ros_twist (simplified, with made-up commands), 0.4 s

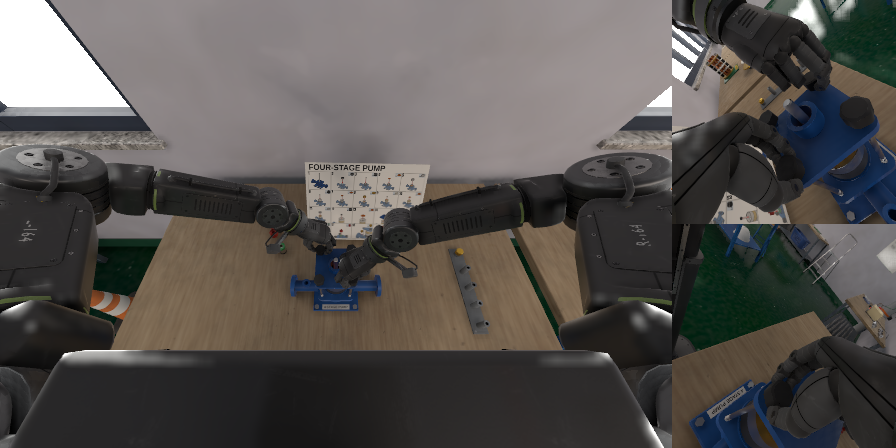R 315 -45 1026, 1 -1 -100, -34 94 -1, 20, tips 10 24 103, 21 56 105, 5 57 104, -8 34 53, -17 33 48. L 402 46 1026, 0 1 -100, 0 100 1, 20, tips 13 -25 104, 21 -58 105, 5 -57 105, -8 -34 52, -17 -33 47. Base. Head 0 57. Camera 126 -1 1589, 54 0 -84, 0 -100 0

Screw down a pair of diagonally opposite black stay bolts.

right_twist: {linear: {x: -0.002, y: 0.001, z: -0.001}, angular: {x: 0.00, y: 0.01, z: -1.85}}
right_gripper: {position: 0.006}
right_thumb: {thumb_x: 0.001, thumb_y: -0.033, thumb_z: 0.017}
right_index: {index_x: 0.002, index_y: 0.019, index_z: 0.010}
right_middle: {middle_x: 0.001, middle_y: 0.018, middle_z: 0.010}
right_ring: {ring_x: 0.000, ring_y: 0.000, ring_z: -0.006}
right_little: {little_x: 0.000, little_y: 0.000, little_z: -0.006}
left_twist: {linear: {x: -0.001, y: -0.003, z: 0.000}, angular: {x: 0.00, y: 0.01, z: -1.85}}
left_gripper: {position: 0.005}
left_thumb: {thumb_x: -0.005, thumb_y: 0.033, thumb_z: 0.016}
left_index: {index_x: 0.001, index_y: -0.014, index_z: 0.007}
left_middle: {middle_x: 0.000, middle_y: -0.016, middle_z: 0.008}
left_ring: {ring_x: -0.001, ring_y: 0.000, ring_z: -0.006}
left_little: {little_x: 0.000, little_y: 0.000, little_z: -0.004}
cmd_vel: {linear: {x: 0.000, y: 0.000}, angular: {z: 0.000}}
head: {pan: 0.00, tilt: 0.00}
